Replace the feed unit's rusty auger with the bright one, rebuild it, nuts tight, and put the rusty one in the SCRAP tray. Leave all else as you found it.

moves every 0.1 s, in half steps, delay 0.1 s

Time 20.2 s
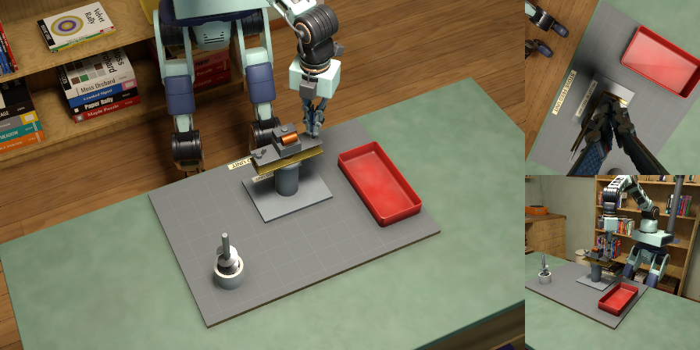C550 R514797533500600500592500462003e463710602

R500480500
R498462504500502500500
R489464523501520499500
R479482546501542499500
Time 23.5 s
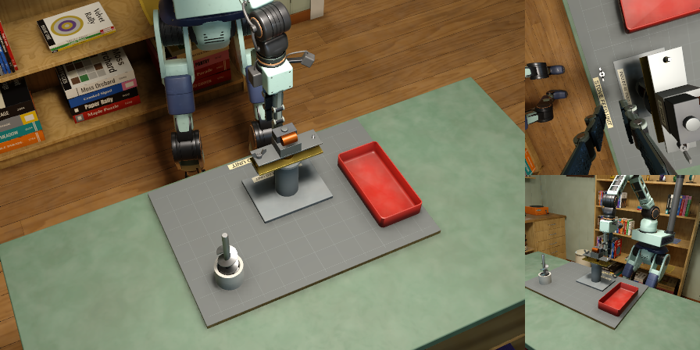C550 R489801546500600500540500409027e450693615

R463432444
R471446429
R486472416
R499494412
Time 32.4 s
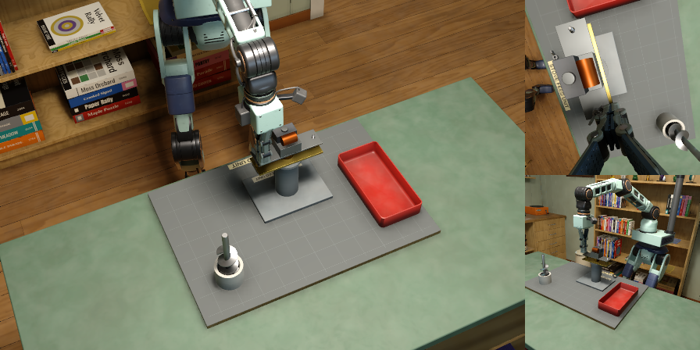C550 R485799513500600500541500409000e457719596

R518500514
R532500527
R520500541
R496500547e476452527
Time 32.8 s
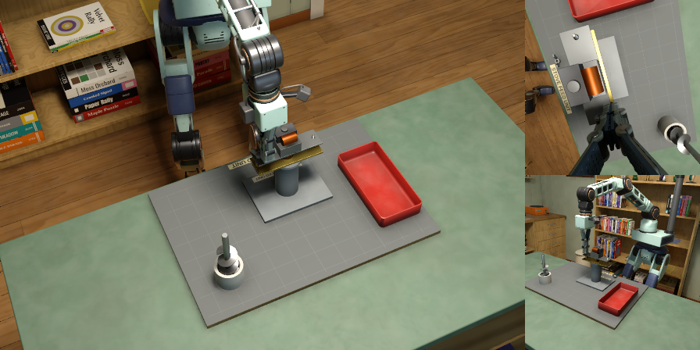C550 R490799517500600499541500409000e457714598

R477500550e466450531
R472500547e469456528
R463498522
R453498496
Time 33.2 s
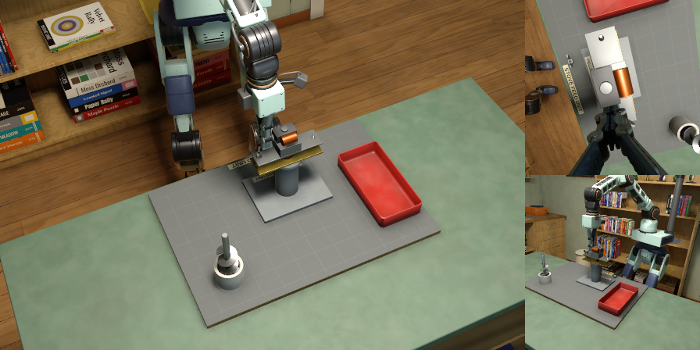C550 R484799526500600499541499409000e451705604

R449500479
R451500469
R477500459
R503500452
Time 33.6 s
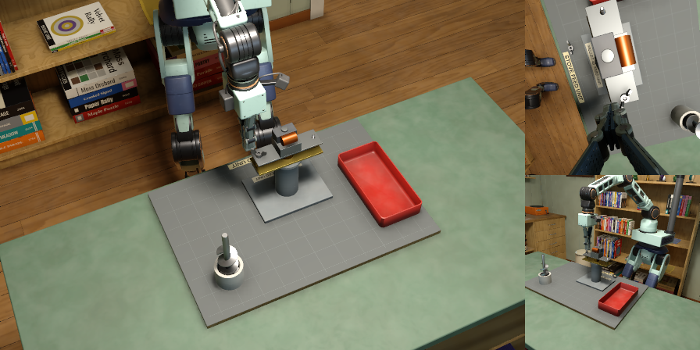C550 R475799520501600500541500409000e448709601

R520502450
R529502455
R541500480
R549500504
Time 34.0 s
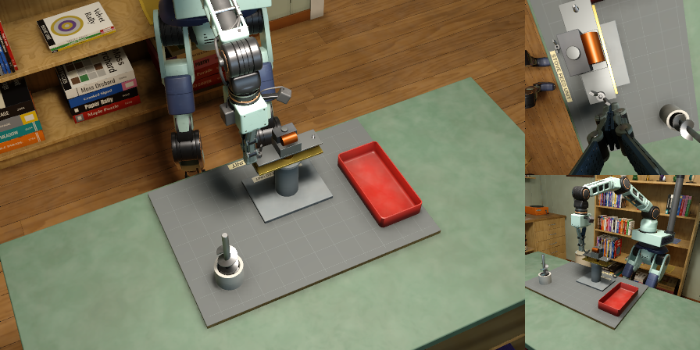C550 R480799512500600500541500409000e455720595

R551498521
R546498531
R521500538
R493500546
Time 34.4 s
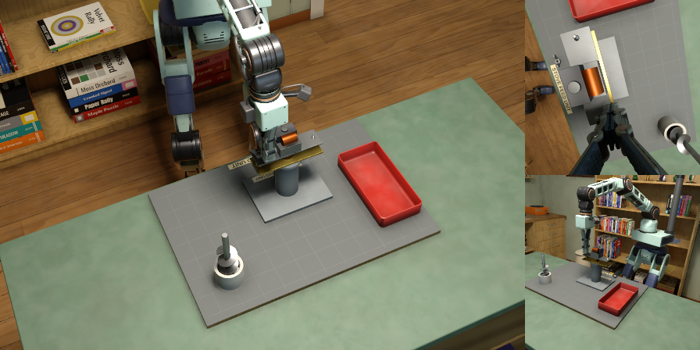C550 R490799518500600499541500409000e457714598

R477500550e466448531
R470500548e464456529
R461498522e471474518
R453498496e476494503
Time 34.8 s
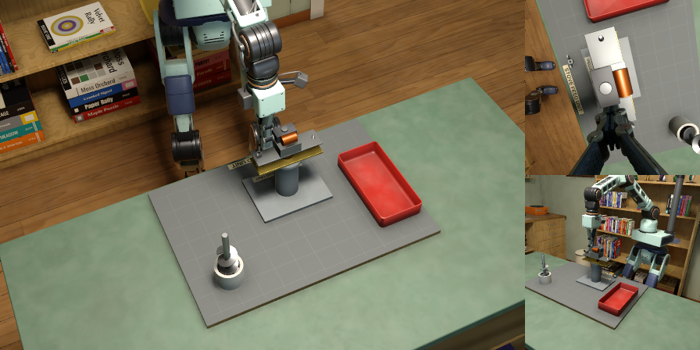C550 R484799526500600499541499409000e451705604

R450500480e479510492
R452500470
R478500461
R500498455
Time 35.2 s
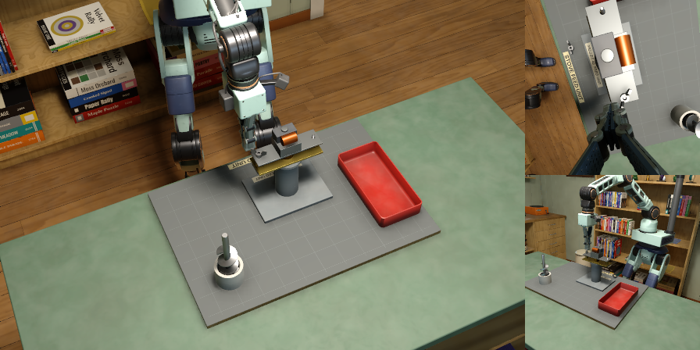C550 R475799522500600500541500409000e448709601

R506486468
R502472487499496501527
R507474502499474501500
R518486508500450500500
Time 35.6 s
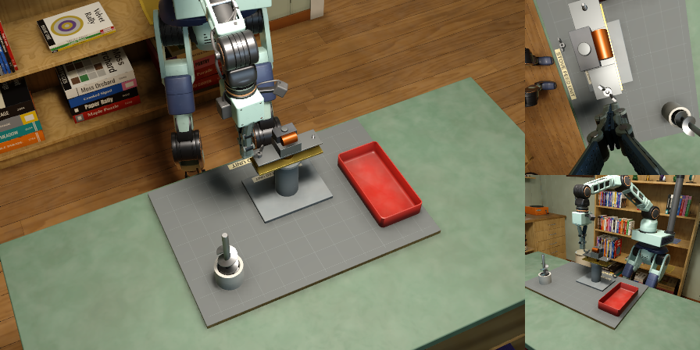C550 R476795516500600500544500410005e450712599

R525496510500432500500
R525496513500428500500
R521496511500440500500
R514496506500458500500
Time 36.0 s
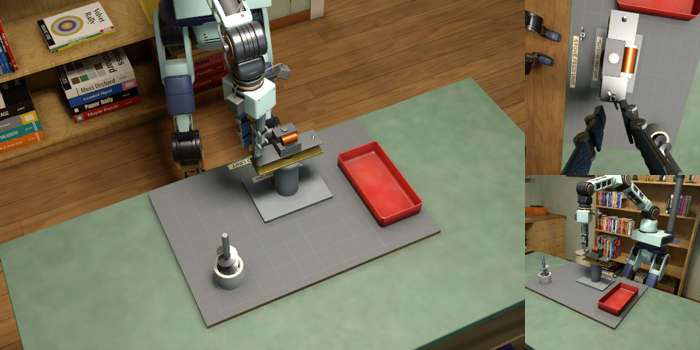C550 R481793519500600500581500442027e450711600

R505498503500480500500
hold
hold
R503520500500510500500e493506495
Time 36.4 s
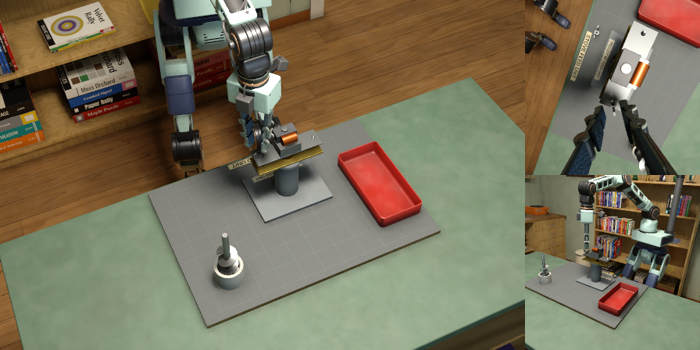C550 R482793519500600500588500453027e450711600

R503538500500516500473e493512493
R501530499500512500500e499508496
hold
R501498501
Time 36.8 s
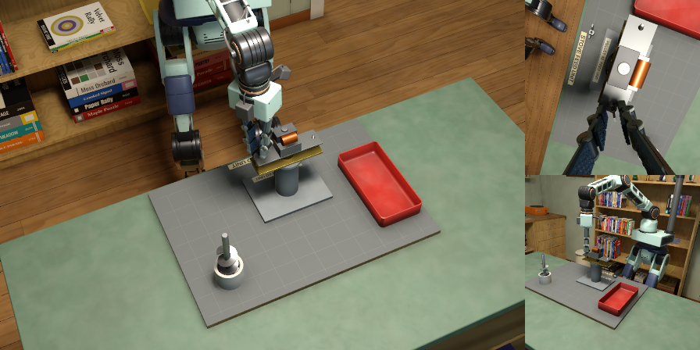C550 R483798519500600500584500446003e450713599

R500500500
hold
hold
R500496500
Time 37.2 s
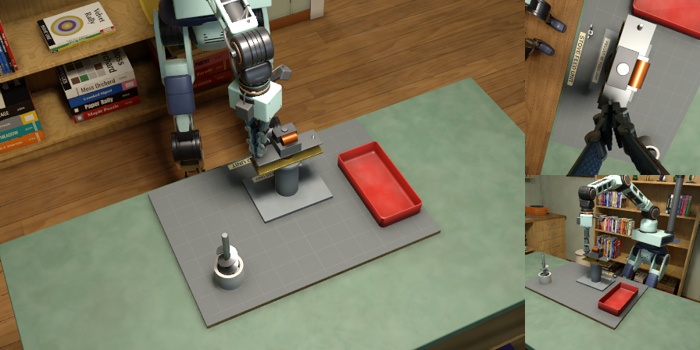C550 R483798519500600500584500446003e450713599

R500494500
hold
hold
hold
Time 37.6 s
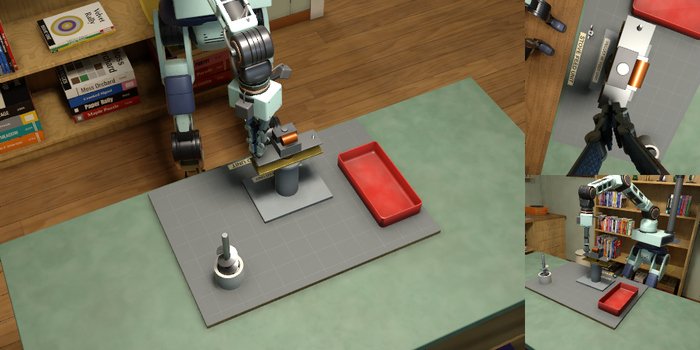C550 R483797519500600500584500446003e450712599

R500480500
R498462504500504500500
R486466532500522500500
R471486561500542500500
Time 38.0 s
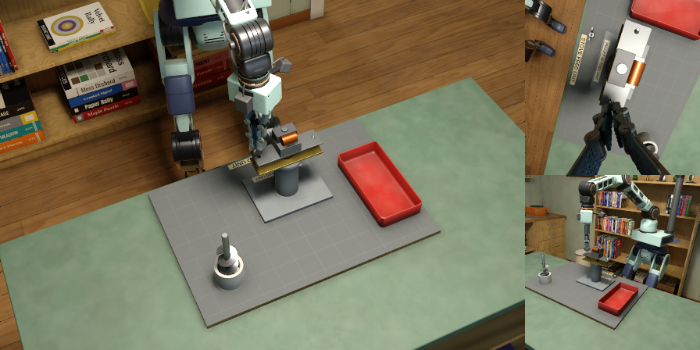C550 R481792524500600500578500437000e449708602

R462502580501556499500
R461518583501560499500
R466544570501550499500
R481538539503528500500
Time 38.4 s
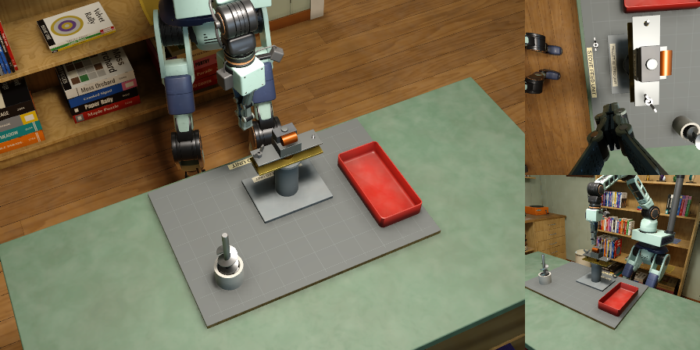C550 R474796538500600499551499414000e444694615

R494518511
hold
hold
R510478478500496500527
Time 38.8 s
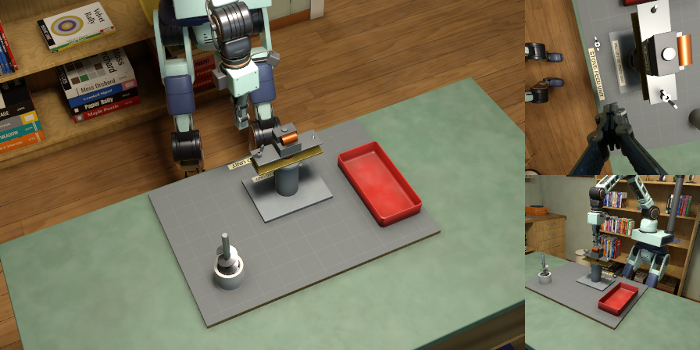C550 R473798539500600500547500412000e444694615

R522460453500490500500
R535468431500466500500
R540490419500442500500
R534504430499442501500
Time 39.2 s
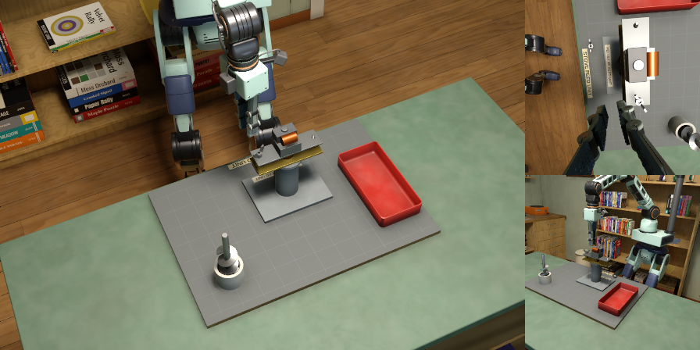C550 R480792526500600501567500426027e448703605

R524508452499456501500
R513502475497476500500
hold
hold
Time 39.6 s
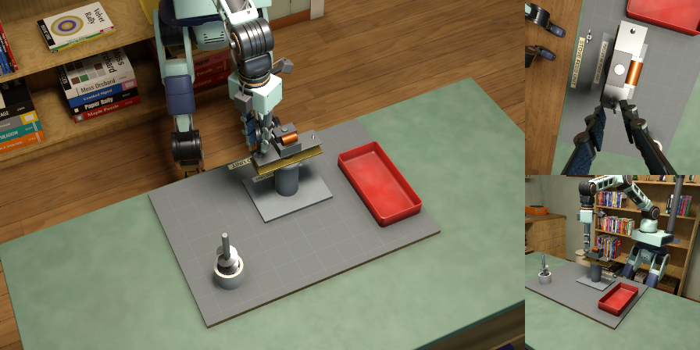C550 R483793519500600500581500441027e451710600

R499500501500500500500
R500500500
hold
R500504500
